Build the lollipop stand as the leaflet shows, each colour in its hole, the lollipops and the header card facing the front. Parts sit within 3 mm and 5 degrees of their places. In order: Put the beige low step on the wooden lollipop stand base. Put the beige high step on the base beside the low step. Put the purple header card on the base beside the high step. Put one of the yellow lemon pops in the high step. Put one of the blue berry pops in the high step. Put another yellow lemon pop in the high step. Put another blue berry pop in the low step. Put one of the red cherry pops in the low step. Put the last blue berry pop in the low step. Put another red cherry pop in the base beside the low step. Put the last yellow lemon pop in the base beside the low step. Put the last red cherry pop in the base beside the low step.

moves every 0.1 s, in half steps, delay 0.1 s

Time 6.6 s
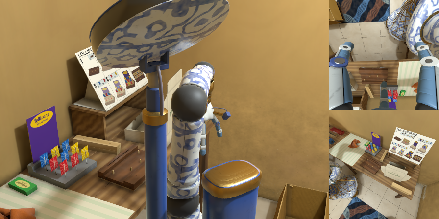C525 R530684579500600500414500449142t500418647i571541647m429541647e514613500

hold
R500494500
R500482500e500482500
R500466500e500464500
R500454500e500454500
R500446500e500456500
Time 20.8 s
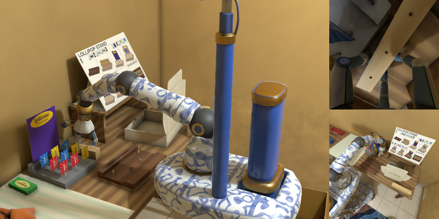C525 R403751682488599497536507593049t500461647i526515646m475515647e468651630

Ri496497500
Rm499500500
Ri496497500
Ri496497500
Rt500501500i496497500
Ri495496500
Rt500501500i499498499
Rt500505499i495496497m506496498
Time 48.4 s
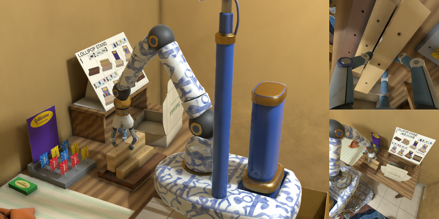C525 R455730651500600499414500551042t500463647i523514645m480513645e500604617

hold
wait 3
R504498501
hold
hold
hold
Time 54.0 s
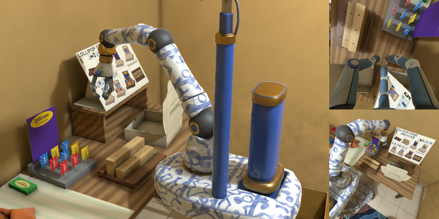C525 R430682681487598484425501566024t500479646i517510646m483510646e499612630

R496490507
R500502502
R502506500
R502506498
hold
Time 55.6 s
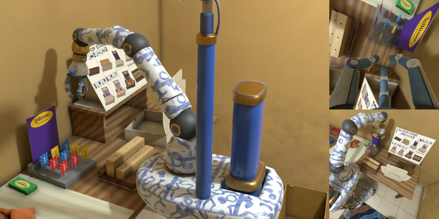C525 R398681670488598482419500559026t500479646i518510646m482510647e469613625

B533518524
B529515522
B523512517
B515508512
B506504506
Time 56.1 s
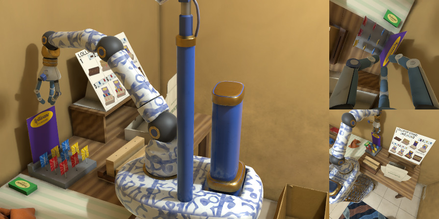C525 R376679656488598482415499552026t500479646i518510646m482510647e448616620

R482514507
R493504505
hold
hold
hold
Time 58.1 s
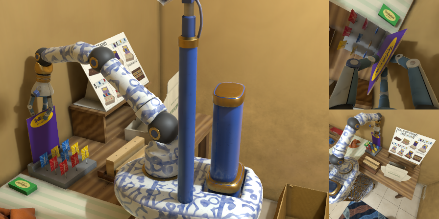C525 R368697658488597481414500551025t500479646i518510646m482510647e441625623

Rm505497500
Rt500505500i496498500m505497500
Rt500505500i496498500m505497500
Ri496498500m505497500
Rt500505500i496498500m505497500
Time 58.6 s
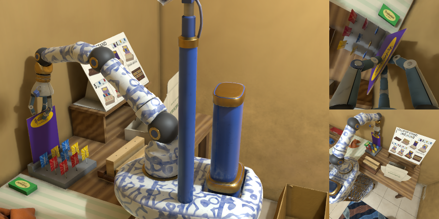C525 R368697658488597481414500551010t500487646i512507647m489506647e441625623

Rt500505500i496497500m505497500
Rt500503500i496497500
Rt500499500i496497500m500499499
Ri495497500
Ri495497499
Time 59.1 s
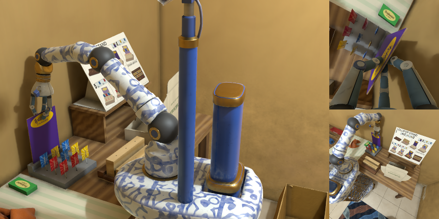C525 R368697658488597481414500551004t500488647i508505647m492505647e441625623

Rt500510496i491495494m511493494
Rt500517492i484490487m520489488
Rt500521488i478487482m526486482
Ri479487482m524486482
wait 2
Ri479487483
hold
R498498500
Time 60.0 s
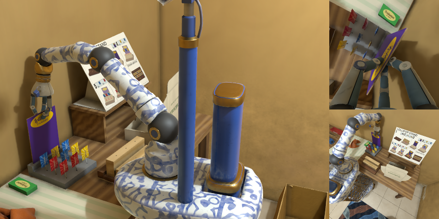C525 R368697658488597481414500551000t500490646i505504646m495504646e441625623

hold
hold
hold
R502486500
R500472500
R500454500
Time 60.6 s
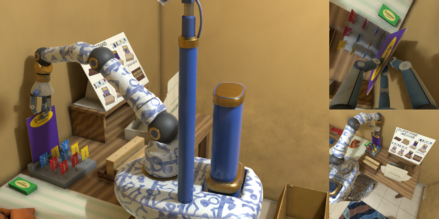C525 R368695658488597481414500551000t500490646i505504646m495504646e441625623

R502438500
R514424501
R528416502
R553418503
R573424501
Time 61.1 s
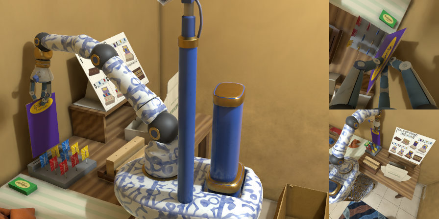C525 R372677658488597481414499551000t500490646i505504646m495504646e446618621

R590438498
R601454496
R607474495498498498500
R609488494
R609502496
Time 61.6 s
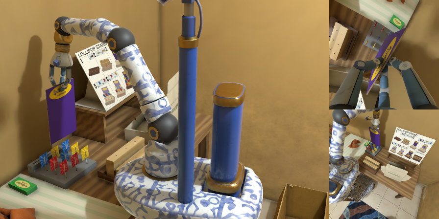C525 R398665657488597481414500551000t500490646i505504646m495504646e466601613

R609514496
R609526498
R606534499
R602542500
R598546502
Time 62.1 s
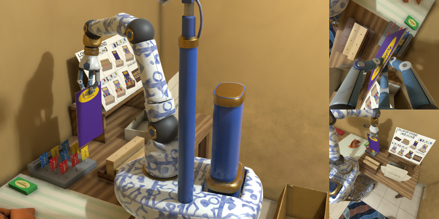C525 R426671656488597481414500551000t500490646i505504646m495504646e481594603

R585548505
R572548507
R554542507
R536534503
R518526502
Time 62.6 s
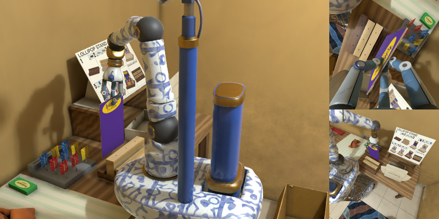C525 R445683657488597480414500551000t500490646i505504646m495504646e486593602

R508520502
R502512500
R500508500
hold
hold
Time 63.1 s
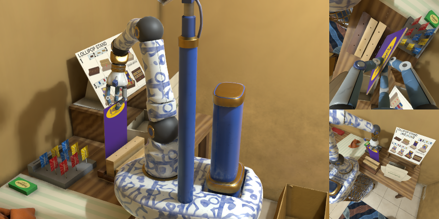C525 R447688657489597480414501551000t500490646i505504646m495504646e485593603

hold
hold
R500502498
R501504496500500498500
R503506496501500496500
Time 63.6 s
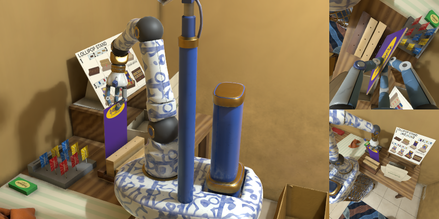C525 R447688657489597480414501551000t500490646i505504646m495504646e485593603

R503508495
R501510496498500498500
R500510498
R500510500
R502510498
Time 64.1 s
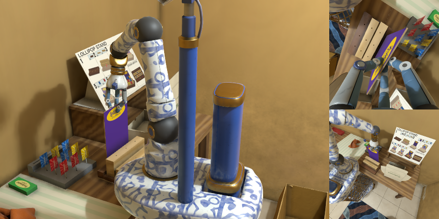C525 R447691656491598480414503551000t500490646i505504646m495504646e484593604

R500510500
R500510502502500500500
R500510500
R500510500
R498510500502500502500
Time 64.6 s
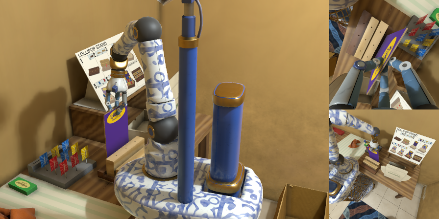C525 R447693656491598481414502551000t500490646i505504646m495504646e484593605

R498510500
R500508500
R500508502
R500508502
R500506500
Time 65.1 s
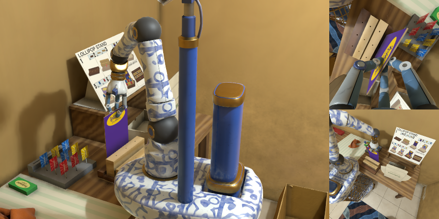C525 R447696657490598481414501551000t500490646i505504646m495504646e483594606

R500506498
R500506500
hold
R500500500
hold
hold
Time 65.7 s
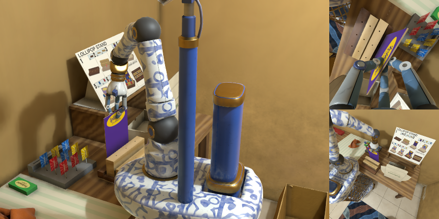C525 R447697657490598481414501551000t500491646i505504646m495504646e483594606

hold
R500500500
hold
Rt500515492i484490488m518489487
R498500500t500511494i488492491m513491491
R498500502t500508496i491494494m510493494
Rt500507496i493495495m508494495
Rt500506497i495496496m507495496
Rt500505498i496497497m506496497
Rt500505498i496497498m505497497
Rt500503499i498498499m503498499
Rt500501500i499500500m500499500
Rt500499500i500500499m499500500
Rt500499499i501500499m499500499
Rt500498499i502501499m498501499
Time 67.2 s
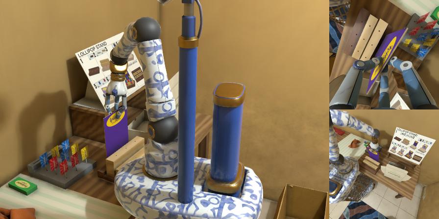C525 R446697657490598481414501551004t500488647i508505646m493505647e483594606

Rt500497500i502501500m498501500
Rt500492500i507504500m491504500
Rt500492500i509505501m490505501
Rt500495500
Rt500498500m495503500
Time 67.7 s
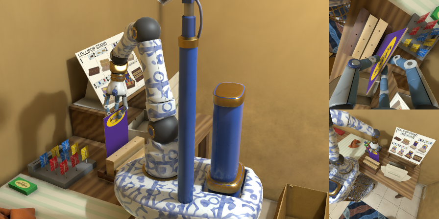C525 R446697657490598481414501551022t500479647i516510646m484509647e483594606

hold
Ri501500500
Rm499500500
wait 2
R500488500
R500472500
R500458498
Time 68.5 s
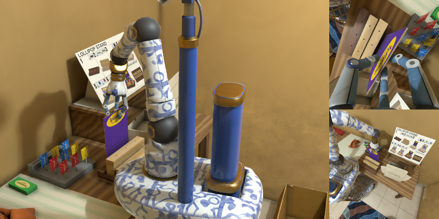C525 R446695657490598481414501551025t500479647i518510647m482510646e484594605

R500452500
R491456513502502500500
R482466529502504498500
R465488552505508495500
R451508572510512492500
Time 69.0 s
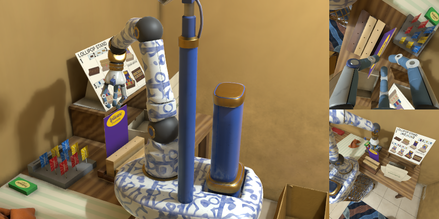C525 R444685661491598483415501552025t500479647i518510647m482510646e482594606

R443526580514514491500
R442536582516514491500
R446536577516514493500
R449532569513512495500
R460522555511510496500
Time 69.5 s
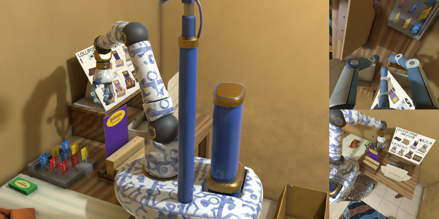C525 R429692682498600495422501563025t500479647i518510647m482510646e468604620

R471514541509506498500
R485512525
R491512514504502501500
R497510505502502500500
R498506502
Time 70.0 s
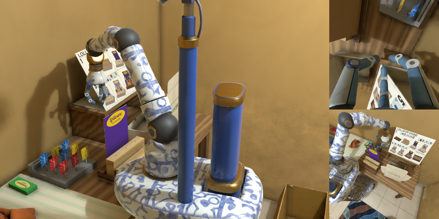C525 R424696690499600500425500566025t500479647i518510647m482510646e464608624

hold
hold
hold
B500500501
B498504509
B494510525
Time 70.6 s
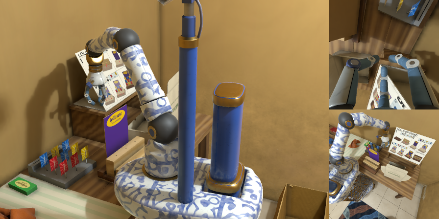C525 R423697689499600500424500565025t500479647i518510647m482510646e463608623

B490517542
B486522555
B484525564
B483526567
R519496498 B484525565
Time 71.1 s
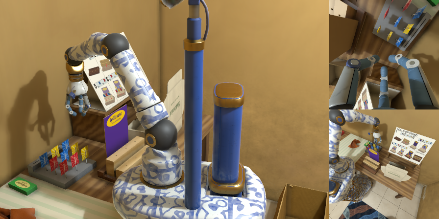C525 R404697656500600500413500549025t500479647i518510647m482510646e461606599

B487522558
B491517545
B495511529
B498504512
hold
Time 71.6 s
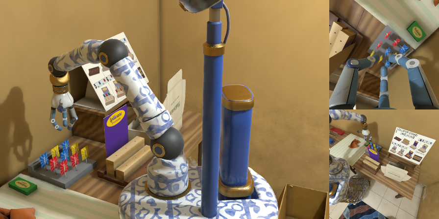C525 R398696631500600500407500536025t500479647i518510647m482510646e463605582

hold
hold
hold
hold
R504504499
R507510504
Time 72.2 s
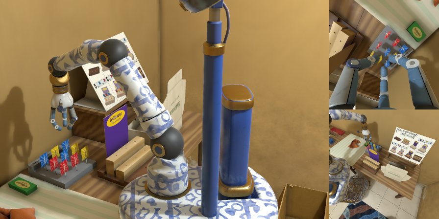C525 R398696632500600500407500536025t500479647i518510647m482510646e463606583

R512520511500502500500
R522538523500506500500
R530554531500510500500
R537566540500512500500
R540574545500514500500
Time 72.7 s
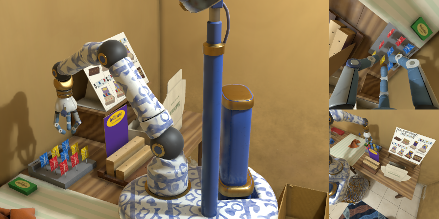C525 R403706637500600500409500541025t500479647i518510647m482510646e461608587

R536568542500514500500
R532558535502510500500
R523544525502506500500
R519532518500504500500
R512522513
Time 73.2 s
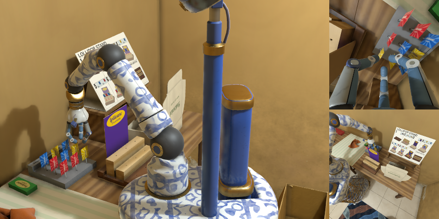C525 R410721646500600500413500549025t500479647i518510647m482510646e459614594

R507516506
R506512501
R504508501
hold
hold
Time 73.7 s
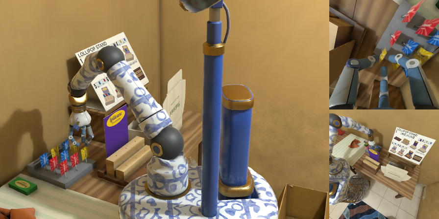C525 R411724647500600500413500549025t500479647i518510647m482510646e458615595

hold
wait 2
R506502499
R506504499
hold
R504502501500502500500
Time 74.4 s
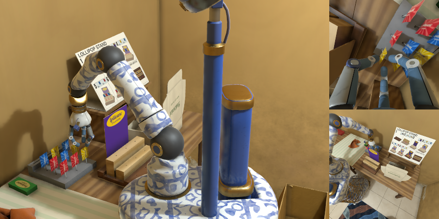C525 R411724647500600500413500549025t500479647i518510647m482510646e458615595

hold
hold
R503508505500502498500
R503518507501504496500
R503532507501504494500
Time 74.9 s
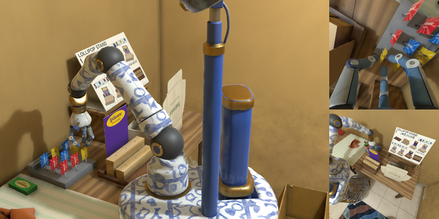C525 R411726648502600500414502551025t500479647i518510647m482510646e457616596

R503542507501504496500
R503538505500502498500
R504528501
R504514499
hold
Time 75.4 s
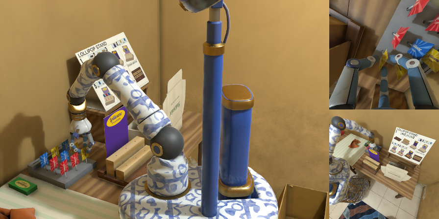C525 R411734649504600500415504553025t500479647i518510647m482510646e454621598

hold
Rt500503500i497498500m502499500
Rt500505500i496497500m504498500
Rt500505500i496497500
Rt500505500i495497500m504498500
Rt500505500i495498500m504498500
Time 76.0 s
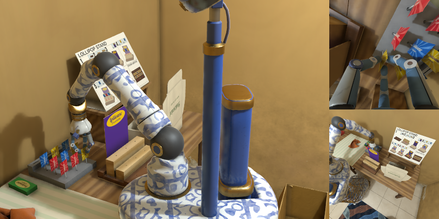C525 R411734649504600500415503553016t500484647i514507647m485508646e454621598

Rt500505500i495498500m504498500
Rt500501499i498499499m501499499
Rt500504497i495496496m504497497
Rt500507496i491493494m508494495
Rt500508496
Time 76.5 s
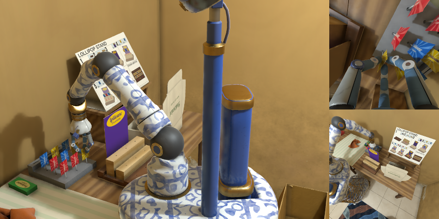C525 R411734649504600500415503553010t500486646i510507646m489507645e454621598

Rt500507497i494494496m504497498
Ri496494497m501498499
hold
Rm500497500
hold
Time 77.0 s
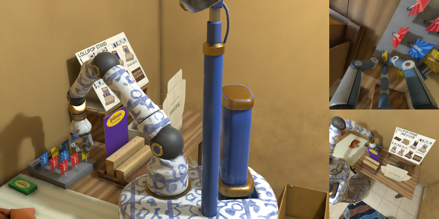C525 R411734649504600500415503553008t500486646i510507646m491507645e454621598

R502498500
R502488500
R504474499i496493497m500497499
R507452493
R511432486
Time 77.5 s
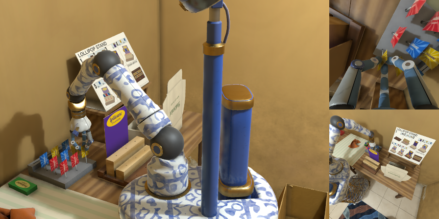C525 R412728649504600500415503553008t500486646i510506646m491506645e456618596

R523420466500498502500t500508496i497493497
R536420446t500509496i495492496m501496499
R547422432502496502500t500510495i494491495m501495498
R556430428t500511495i493490495m502495498
R565438430500496500500t500510495
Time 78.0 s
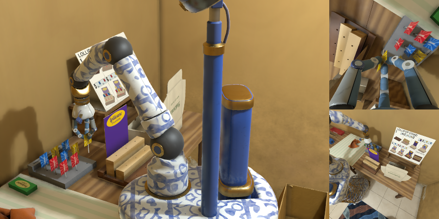C525 R421707634502600502414500551008t500486646i510506646m491506645e470601581

R574442438500496500500i494490495
R583452456500496502500
R590466482500496502500
R591484516
R588498547500496500500m500495499
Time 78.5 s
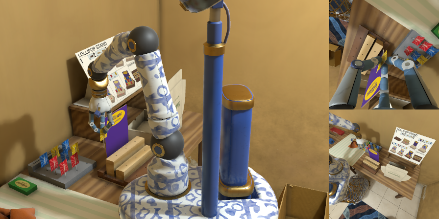C525 R441696626499600503412498548008t500486646i510506646m491506645e490592569

R581510572
R574522589500496502500t500509496i495492496m499496500
R562530596502496502500t500510495i495491495m500495499
R556532597i494491495
R548534594502498500500
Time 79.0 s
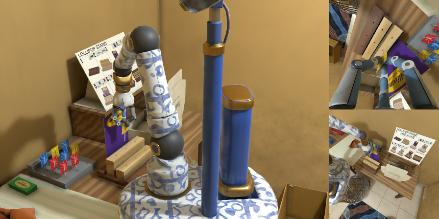C525 R459701648497600503411496545008t500486647i509506646m490506645e487595581

R540534586502496500500
R529528567
R521524549504500501500
R514520531
R509516518t500508496i497494497m498497500
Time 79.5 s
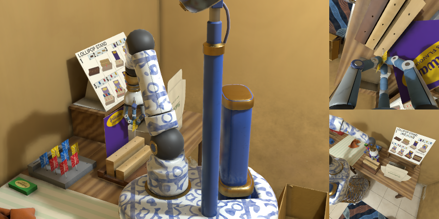C525 R466708664497600504410495543008t500486647i509506646m490506645e484601594

R505512507
R502508502
R502506500t500509496
hold
hold
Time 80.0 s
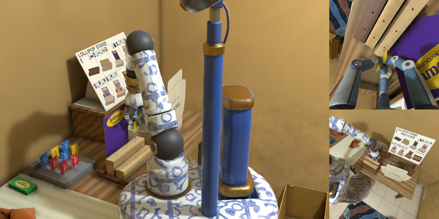C525 R466710665497600505410495543008t500486646i510506646m490506645e484602595

hold
R502502498
R503504496502500502500
R504506493504502503500
R504508491504504503500
R503510495504504503500
R503512496
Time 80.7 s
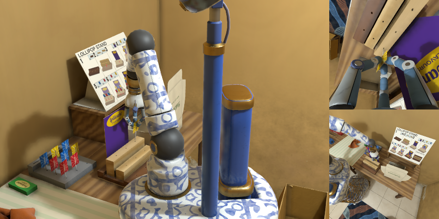C525 R466711663495600507411493545008t500486646i510506646m490506645e484601594

R502512500502502502500
R502512502
R501512504501500504500
R501512506500500508500
R501512504502500511500
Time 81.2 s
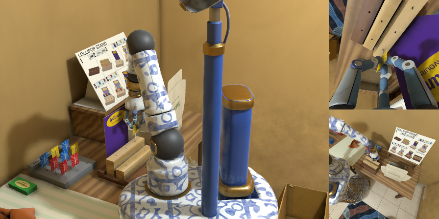C525 R466713664493599509412490545008t500486646i510506646m490506645e485602595

R501512504502500511500
R499512504502500511500
R499512504502500511500
R501510504502500509500
R502510502501500506500
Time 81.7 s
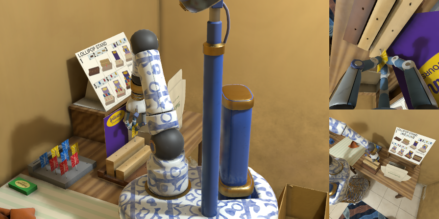C525 R465716665484598510413481545009t500486646i510507646m489506646e488602597

R502510500499500504500
R502510500
R504508501
Ri496492497m500496499
R502502500i495491496m501495498
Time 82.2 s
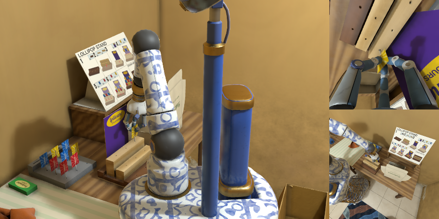C525 R464717665482598510413479545009t500487646i510507646m489507646e488602598

Rt500509496m502494498
Ri494490495
hold
Ri495490495
hold
Ri495491496m500495499
Rt500507497i497493497m499496500
R502504498504498499500
R501504496507498497500m499496499
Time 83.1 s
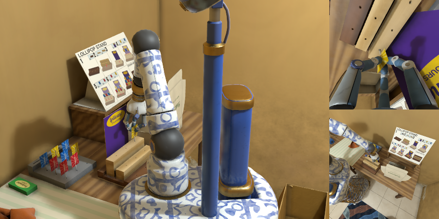C525 R464717665482598510413479545009t500486646i510507646m489507646e488602598

R499502496507496497500i496494497m500496499
R498502498t500504498i498496498m500498499
Rt500500499i501500500m500500501
R502504500500500500500t500499500i501500500m499501500
Rt500498500i502501500m498501500
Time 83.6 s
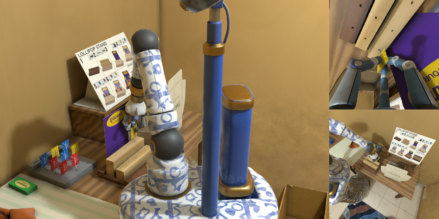C525 R464717664484598514412479543011t500485646i510508647m489507646e488601596

Rt500498500i502501500m497501500
Rt500497500i503501500m496501500
Rt500494500i506503500m495502500
R504502501t500496500i506502500m495502500
hold
